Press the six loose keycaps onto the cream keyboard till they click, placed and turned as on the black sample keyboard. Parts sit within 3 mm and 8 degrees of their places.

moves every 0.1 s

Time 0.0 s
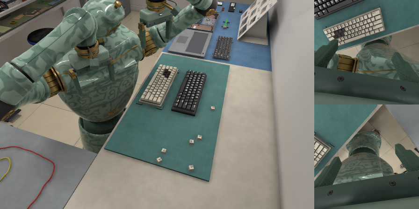C545 R454621391499600500422499437110e408589340 L503606441500600501422501437110e555583480

hold
B499500503
B497501511
B495502522
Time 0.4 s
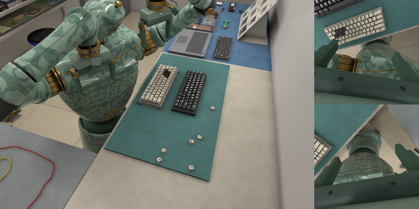C545 R455621392499600500424500436110e409589340 L504606443501600501423501436110e554583482

R500499502 L500499502 B493502533
B490503544
B487503552
B485503560
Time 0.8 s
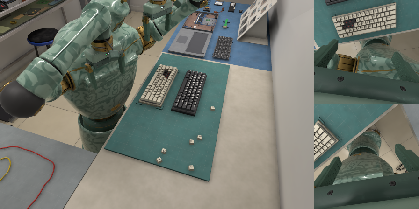C545 R464621402499600500433500426110e424589344 L505606459500600501433501426110e550583502

B484504568
B483505573
B481505576
B481504579
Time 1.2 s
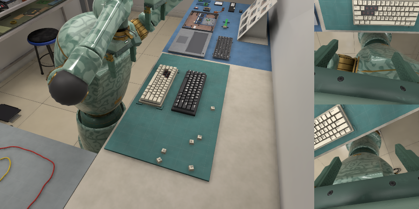C545 R475621420499600500451499413110e448589354 L502606485500600501451501413110e537583536

B481504579
B481505579
B482505575
B483504571
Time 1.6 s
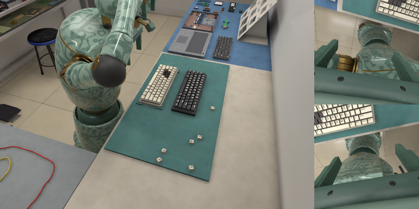C545 R481621441499600500473499404110e471589371 L493606511500600501473501404110e515583569

B484504564
B486503557
B488503549
B491503539
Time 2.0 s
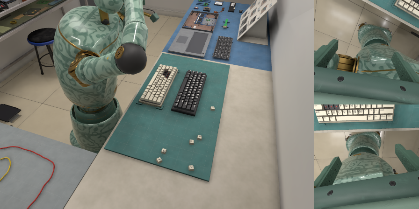C545 R483621456499600499489499401110e485589386 L483606527500600501489501401110e494583589

B493502528
L500500499 B496501518
hold
hold
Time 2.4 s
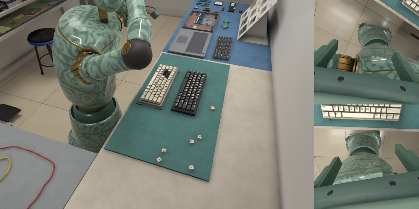C545 R483621460499600499493499400110e489589392 L480606531500600501493501400110e486583595

hold
hold
R499500499500501500460
R501502494500504500460
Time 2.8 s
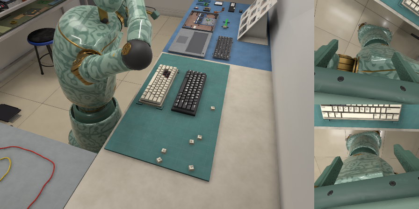C545 R483621460499600500492499400089e489590392 L480606531500600501493501400110e486583595

R503504485500509499460
R505508472500518498460
R508512459499527497461
R510516448498534497500
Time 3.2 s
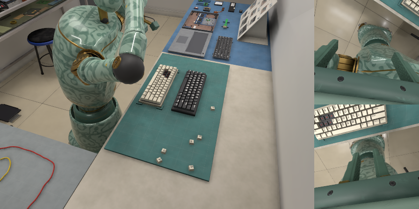C545 R486624449502600499468500405026e483594381 L480606531500600501493501400110e486583595

R511518442498538496500
R511519439497540496500
R511519439497541497500
R511519440496541498500
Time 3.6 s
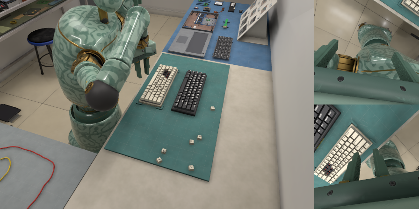C545 R492634420504600493416500445026e465604362 L480606531500600501493501400110e486584595

R511519440496541498500
R510518440495540498500
R510518440495540499500
R511518442495540500500
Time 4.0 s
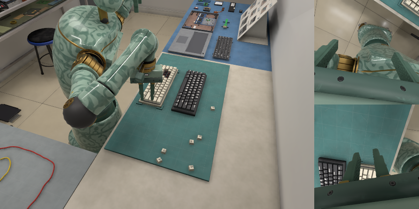C545 R496642394499599486400499502026e450613354 L480606531500600501493501400110e486583595

R512519442495541501500
R511519443495540501500
R511519443495540501500
R512520444495540502500e497504500
